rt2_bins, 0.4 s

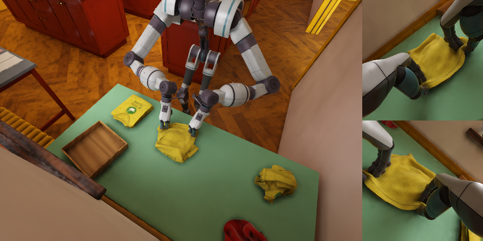R 684 98 21, 1 0 -100, 97 24 1, 16, tips 22 38 153, 30 75 154, 6 74 153. L 639 277 22, 1 0 -100, -100 0 -1, 15, tips 21 -38 153, 30 -72 154, 6 -73 154. Base. Camera 1206 466 974, -51 -26 -82, -48 88 2

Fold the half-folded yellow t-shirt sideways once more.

0 133 129 127 128 128 128 247 128 132 128 128 123 128 128 123 128 133 128 128 128 128 128 255 128 123 128 128 133 128 128 133 128 128 128 128
